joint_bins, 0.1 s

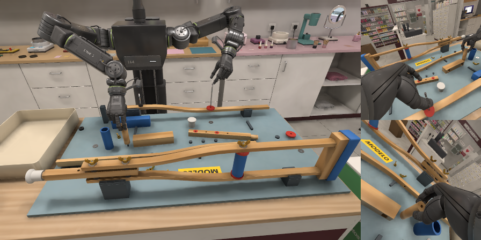R joints 113 19 -126 99 66 -54 92, 574 -46 116, 0 0 -100, 100 0 0, 17, tips 13 26 104, 20 54 105, 5 55 105, -8 35 48, -18 34 43. L joints 45 114 -50 129 120 -34 20, 388 331 212, 0 -50 -86, -100 0 0, 32, tips 13 -8 105, 13 -69 105, 5 -37 62, -8 -34 55, -18 -33 50. Torso joints 747. Base. Camera 1208 128 551, -83 5 -55, 7 100 -1

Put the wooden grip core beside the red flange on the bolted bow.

131 129 130 128 133 126 124 4 128 128 128 128 128 128 128 128 128 128 128 128 128 128 127 128 128 128 128 128 128 128 104 128 128 128 128 128 128 128 128 128 128 128 128 128 128 128 128 128 128 128
